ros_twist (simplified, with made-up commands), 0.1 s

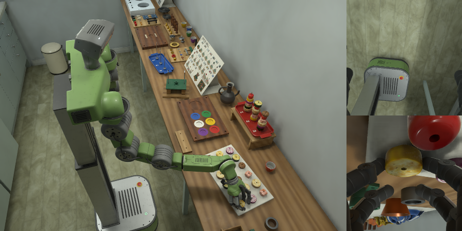R 611 -511 887, 28 -50 -82, 87 49 0, 38, tips 19 -27 147, 18 27 147, -18 21 146, -18 -21 146. L 95 750 1008, 0 0 -100, 100 10 0, 126, tips 18 74 147, 18 -74 147, -18 -74 147, -18 74 147. Base. Camera 95 -991 2141, 20 67 -71, 96 -29 0

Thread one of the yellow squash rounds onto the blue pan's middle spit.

right_twist: {linear: {x: 0.000, y: 0.000, z: 0.000}, angular: {x: 0.00, y: 0.00, z: 0.00}}
right_gripper: {position: 0.023}
right_thumb: {thumb_x: 0.000, thumb_y: 0.000, thumb_z: 0.000}
right_index: {index_x: 0.000, index_y: 0.000, index_z: 0.000}
right_middle: {middle_x: 0.000, middle_y: 0.000, middle_z: 0.000}
right_ring: {ring_x: 0.000, ring_y: 0.000, ring_z: 0.000}
left_twist: {linear: {x: 0.000, y: 0.000, z: 0.000}, angular: {x: 0.00, y: 0.00, z: 0.00}}
left_gripper: {position: 0.126}
left_thumb: {thumb_x: 0.000, thumb_y: 0.000, thumb_z: 0.000}
left_index: {index_x: 0.000, index_y: 0.000, index_z: 0.000}
left_middle: {middle_x: 0.000, middle_y: 0.000, middle_z: 0.000}
left_ring: {ring_x: 0.000, ring_y: 0.000, ring_z: 0.000}
cmd_vel: {linear: {x: 0.000, y: 0.000}, angular: {z: 0.00}}
